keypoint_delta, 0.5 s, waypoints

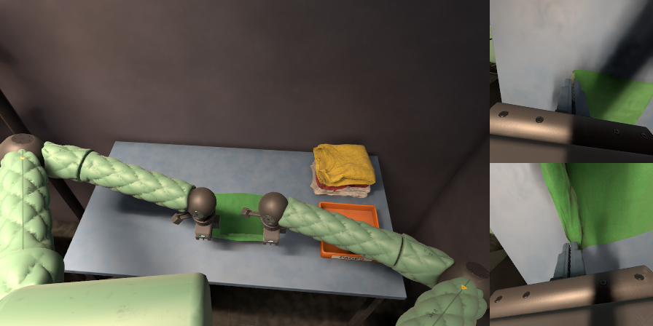R 73 1048 531, 0 100 4, 9 -4 100, 1. L -133 1049 548, 1 100 3, 9 -3 100, 2. Base. Camera 1097, -1 77 63, 100 1 0

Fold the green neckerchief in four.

R505471554497497470496502461 L504472552498503471497495462 B500500500
